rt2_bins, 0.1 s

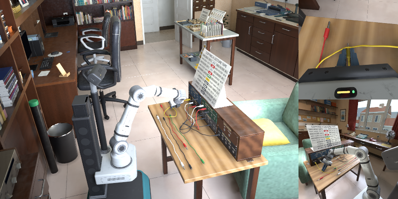R 503 345 767, -23 60 -76, 93 37 1, 10. Camera 257 -1567 1862, 3 88 -47, 100 -7 -7

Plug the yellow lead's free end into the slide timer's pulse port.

0 131 121 131 128 128 128 243
